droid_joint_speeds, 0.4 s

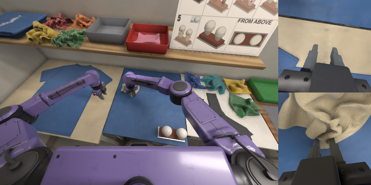R joints 78 -6 72 50 -66 -83 53, 538 63 13, 1 -1 -100, 48 -87 2, 26. L joints 64 60 102 105 -75 -99 -27, 482 275 81, 0 0 -100, -98 19 0, 34. Torso joints 753. Base. Head 0 57. Camera 118 1 695, 54 0 -84, 0 -100 0

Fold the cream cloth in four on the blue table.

[0.00, 0.02, 0.01, 0.00, 0.02, -0.01, -0.02, 0.77, 0.00, 0.00, 0.00, 0.00, 0.00, 0.00, 0.00, 0.64, 0.000, 0.000, 0.000, 0.000, 0.00, 0.00]
